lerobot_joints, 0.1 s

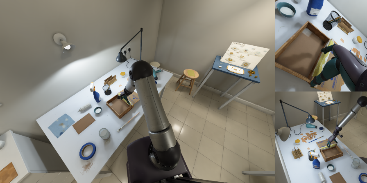R joints -12 50 -1 96 -136 -14 117, 564 146 89, -17 -12 -98, 81 54 -20, 96, tips 15 -13 123, 24 105 124, 6 107 126, -10 40 66, -21 39 59. Torso joints 726. Base. Camera 19 139 848, 64 -14 -76, -21 -98 0
{"j1.pos": -12.2, "j2.pos": 49.9, "j3.pos": -0.5, "j4.pos": 96.3, "j5.pos": -136.4, "j6.pos": -13.6, "j7.pos": 117.4, "grip.pos": 100, "thumb_x.pos": 14.8, "thumb_y.pos": -12.6, "thumb_z.pos": 122.9, "index_x.pos": 23.8, "index_y.pos": 105.3, "index_z.pos": 124.5, "middle_x.pos": 6.4, "middle_y.pos": 107.2, "middle_z.pos": 125.7, "ring_x.pos": -9.6, "ring_y.pos": 39.9, "ring_z.pos": 65.8, "little_x.pos": -21.5, "little_y.pos": 39.0, "little_z.pos": 59.5, "t1.pos": 725.9, "forward.pos": 0.0, "left.pos": 0.0, "turn_left.pos": 0.0}

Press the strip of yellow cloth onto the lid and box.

{"j1.pos": -10.4, "j2.pos": 51.6, "j3.pos": 1.5, "j4.pos": 96.6, "j5.pos": -135.6, "j6.pos": -11.6, "j7.pos": 115.2, "grip.pos": 100, "thumb_x.pos": 14.8, "thumb_y.pos": -12.6, "thumb_z.pos": 123.1, "index_x.pos": 23.8, "index_y.pos": 105.8, "index_z.pos": 124.5, "middle_x.pos": 5.7, "middle_y.pos": 106.7, "middle_z.pos": 125.6, "ring_x.pos": -9.6, "ring_y.pos": 40.1, "ring_z.pos": 65.8, "little_x.pos": -21.4, "little_y.pos": 39.0, "little_z.pos": 59.6, "t1.pos": 726.0, "forward.pos": 0.0, "left.pos": 0.0, "turn_left.pos": 0.0}
